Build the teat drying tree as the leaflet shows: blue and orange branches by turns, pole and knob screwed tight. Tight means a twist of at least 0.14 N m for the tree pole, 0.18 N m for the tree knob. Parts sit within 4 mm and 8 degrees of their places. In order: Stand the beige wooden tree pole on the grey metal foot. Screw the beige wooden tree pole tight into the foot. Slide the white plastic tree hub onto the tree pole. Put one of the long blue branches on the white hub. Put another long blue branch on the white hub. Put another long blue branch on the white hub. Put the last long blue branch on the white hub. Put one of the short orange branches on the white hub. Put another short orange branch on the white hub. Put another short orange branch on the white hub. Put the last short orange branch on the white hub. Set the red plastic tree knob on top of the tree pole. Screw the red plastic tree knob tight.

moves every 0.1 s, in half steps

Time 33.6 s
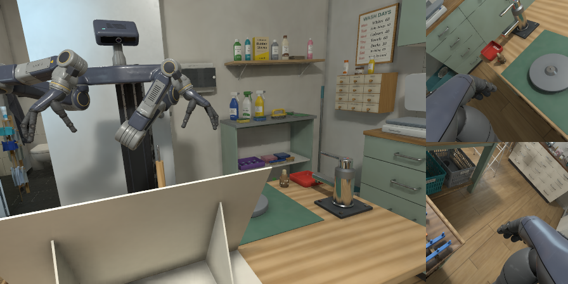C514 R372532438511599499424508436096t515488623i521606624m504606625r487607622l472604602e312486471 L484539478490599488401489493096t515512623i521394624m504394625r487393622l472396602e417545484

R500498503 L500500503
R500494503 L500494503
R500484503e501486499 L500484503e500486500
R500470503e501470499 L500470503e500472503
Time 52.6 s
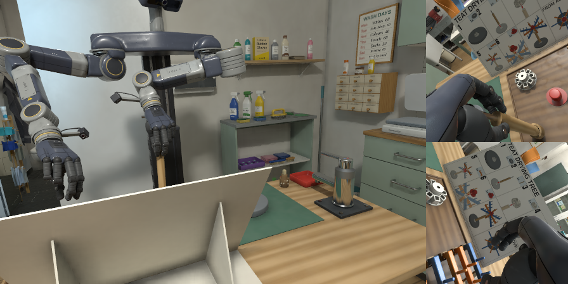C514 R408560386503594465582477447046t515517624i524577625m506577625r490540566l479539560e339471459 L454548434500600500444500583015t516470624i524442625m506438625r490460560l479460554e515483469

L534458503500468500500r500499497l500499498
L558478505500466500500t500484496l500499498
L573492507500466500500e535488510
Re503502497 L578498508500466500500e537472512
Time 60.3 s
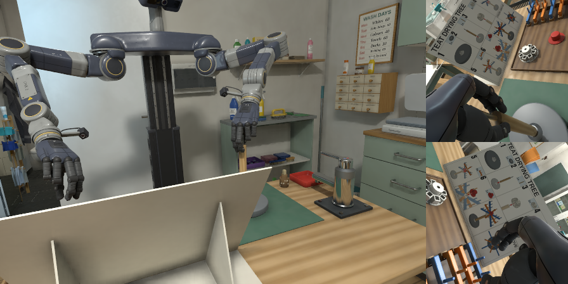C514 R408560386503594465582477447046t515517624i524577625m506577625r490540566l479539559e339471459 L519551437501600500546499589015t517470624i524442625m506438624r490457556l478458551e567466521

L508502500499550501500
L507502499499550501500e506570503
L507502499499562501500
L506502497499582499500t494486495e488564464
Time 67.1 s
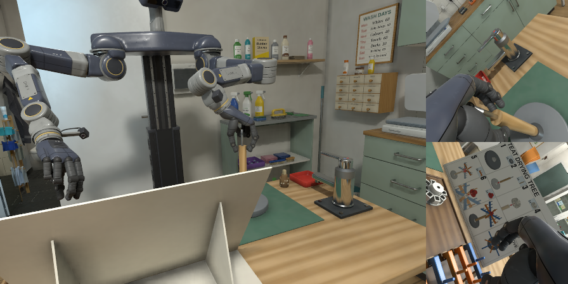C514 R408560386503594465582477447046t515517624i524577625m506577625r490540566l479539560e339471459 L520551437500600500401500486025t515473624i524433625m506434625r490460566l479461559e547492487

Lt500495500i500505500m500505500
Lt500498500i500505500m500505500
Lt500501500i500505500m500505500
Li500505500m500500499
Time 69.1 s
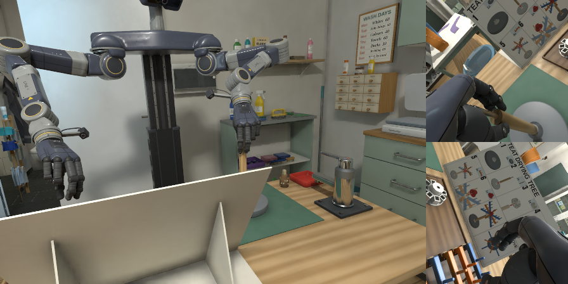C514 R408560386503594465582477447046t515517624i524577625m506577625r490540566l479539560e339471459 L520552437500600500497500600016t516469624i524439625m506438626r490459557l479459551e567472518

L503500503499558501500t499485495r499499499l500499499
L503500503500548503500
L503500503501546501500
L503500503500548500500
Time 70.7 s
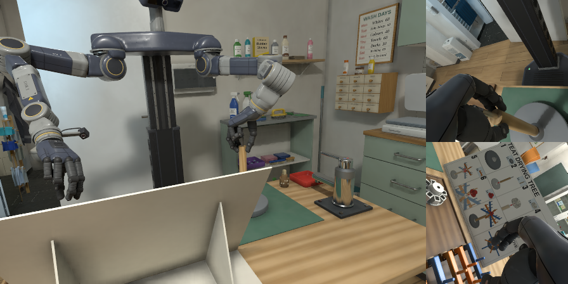C514 R408561386503594465582478447046t515517624i524577625m506577625r490540566l479539560e339471459 L520552437499600500581501441016t515470624i524439625m506438626r490457556l478458551e553488494

L500498500500582497500
L500498500500560497500
L500498500500532497500
hold
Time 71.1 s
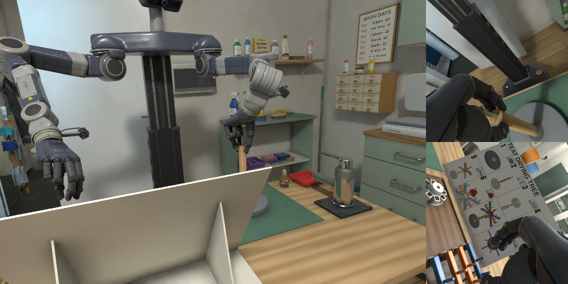C514 R408560386503594465582477447046t515517624i524577625m506577625r490540566l479539560e339471459 L520552437499600500554501416016t515470624i524439625m506438626r490457556l478458551e545487485

hold
hold
hold
Le496512499
Lt499487497i498507498m500508497e496524501
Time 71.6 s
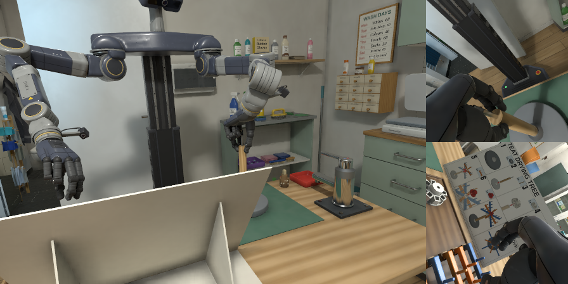C514 R408560386503594465582477447046t515517624i524577625m506577625r490540566l479539560e339471459 L520552437500600500554500416016t515470624i524439625m506438626r490457556l478458551e545488485

L500498500500496500500t499495499i499503499m500503499
L500498500500492500500t500501500i500499500m500499500
L500498500499478499500t500502500i500498500m500498500e510496507
L500498503499462499500t500503500i500497500m500497500
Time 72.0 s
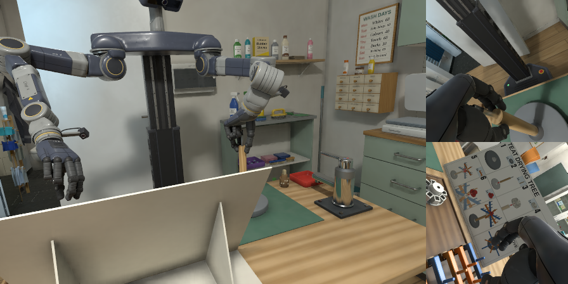C514 R408561386503594465582477447046t515517624i524577625m506577625r490540566l479539560e339471459 L520552437500600500560500420020t515471624i524437626m506436626r490457556l478458551e546490486

L500498503499436499500t500504500i500497500m500497500
L500500503499414501500i500494500m500495500r500501504l500501503e553518563
L503500506500402500500m500497499r500501503
L503498506500398500500i499497500r500502507l501502506
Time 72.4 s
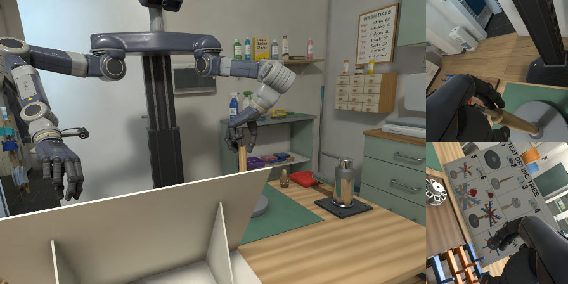C514 R408561386503594465582477447046t515517624i524577625m506577625r490540566l479539559e339471459 L520552437501600500595499467029t515475624i524431626m506431626r490458558l478459553e556493499

L500498503499396501500r500501504l500501503
L500498503499398501500
L500498503500398500500r500500502l500500502e533504585
L497500503500398500500r500500502e529482575
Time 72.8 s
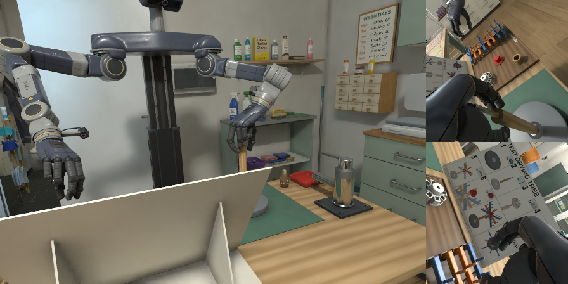C514 R408560386503594465582477447046t515517624i524577625m506577625r490540566l479539560e339471459 L521552437501600501590499543029t515475624i523431626m506431625r490459563l478460556e566497519

L497500503499408501500r500500502
L499500504499422501500r500500502l501500502
L500500503500428500500
L500500503500432500500e504474504
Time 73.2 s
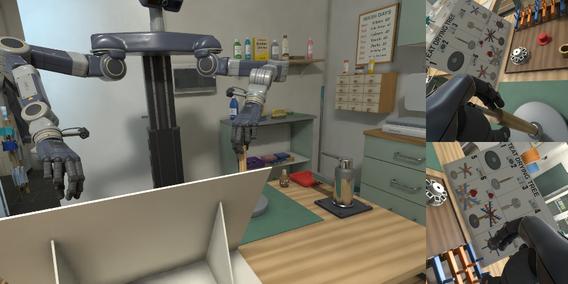C514 R408560386503594465582477447046t515517624i524577625m506577625r490540566l479539559e339471459 L521552437500600501548499588029t515475624i523431626m506431625r490459565l479460559e569490528

L499500501500434500500r500500501l500501501
L499498501500432500500
L500498503500426500500
L501498501500416500500
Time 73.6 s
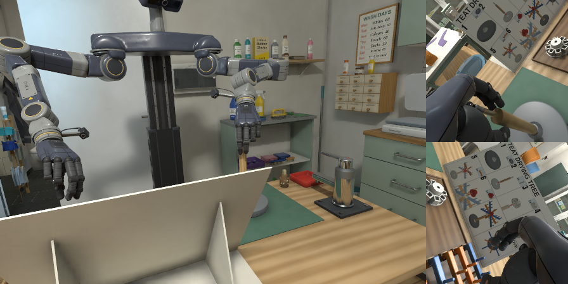C514 R408560386503594465582478447046t515517624i524577625m506577625r490540566l479539559e339471459 L520552437500600501498499600029t515475624i523431626m506431625r490460566l478461560e569490525

L500498500499408499500
L500498500499402499500e464534418
L500500500501398499500
L500500500501398499500e443530405
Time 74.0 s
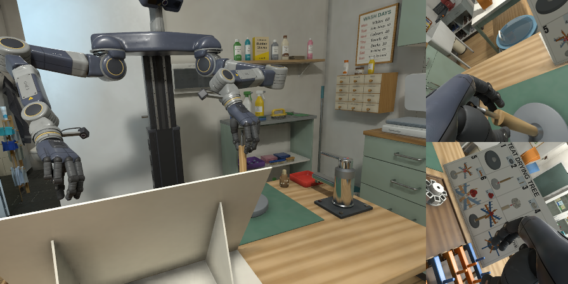C514 R408560386503594465582478447046t515517624i524577625m506577625r490540566l479539559e339471459 L520551437499600499433500574029t515475624i523431626m506431625r490460566l478461560e562498510

L500502503501398499500e437526410
L500502506503398500500e442492414
L498500507503406500500e450462423
L501498504504422499500e460452439
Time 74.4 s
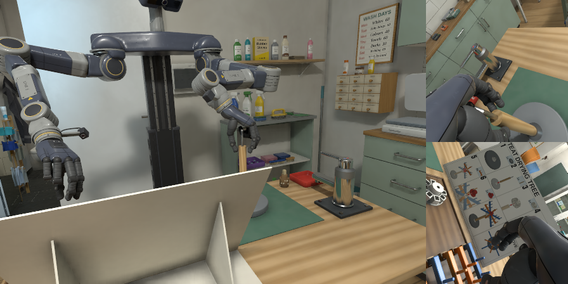C514 R408560386503594465582478447046t515517624i524577625m506577625r490540566l479539560e339471459 L520552437500600499400500509029t515475624i523431626m506431625r490460566l478461560e550498493

L500498503503448500500e475462463
hold
hold
L501498504500500500500
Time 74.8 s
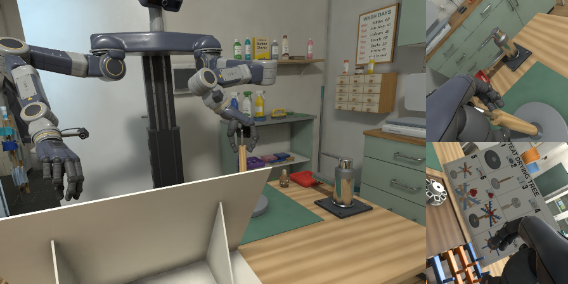C514 R408561386503594465582477447046t515517624i524577625m506577625r490540566l479539560e339471459 L520552437500600500401500486029t515475624i523431626m506431625r490460566l478461560e547493488

hold
L501500501
Lt500495500i500507500m500505500
hold
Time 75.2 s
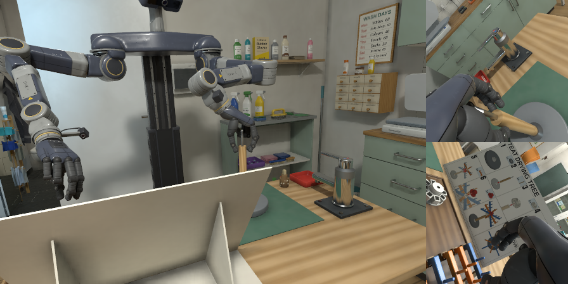C514 R408561386503594465582477447046t515517624i524577625m506577625r490540566l479539560e339471459 L520552437500600500401500486027t515474624i523432626m506432625r490460566l478461560e547493488

Lt500495500i500507499m500505500
Lt501500500i500507499m500505500
Lt500501500i500506500m500505500
Lt500498500i500501500m500501500
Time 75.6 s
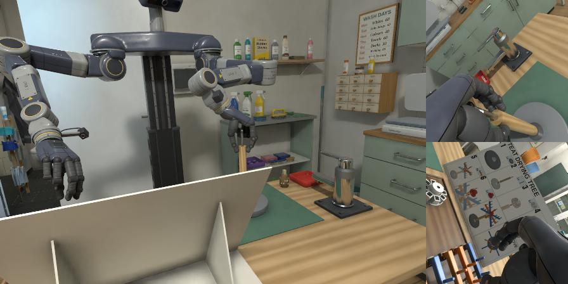C514 R408561386503594465582477447046t515517624i524577625m506577625r490540566l479539560e339471459 L520552437500600500401500486019t515473625i524439626m506438626r490460566l478461560e547493488

Lt501490498i499502499m500501499r500500499l501500499
Lt501484496i499504498m500504498r500500497l501500497
Lt502482495i499507498m500506497
Lt501484495i499508497m499507497r500500497l501500497
